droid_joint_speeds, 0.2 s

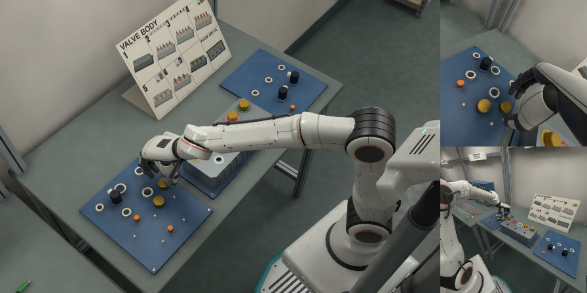R joints -37 8 107 -34 37 29, 562 347 57, 0 -1 -100, 96 28 0, 50, tips 21 31 177, 34 102 178, 9 102 178, -14 57 94, -30 55 84. Torso joints 387. Base. Camera -112 679 1224, 45 -38 -81, -64 -77 0

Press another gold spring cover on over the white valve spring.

[0.00, 0.02, 0.01, 0.00, -0.04, 0.02, 0.64, 0.000, 0.000, 0.000, 0.000, 0.000, 0.000, 0.000, 0.000, 0.000, 0.000, 0.000, 0.000, 0.000, 0.000, 0.000, 0.000, 0.000, 0.000, 0.00]
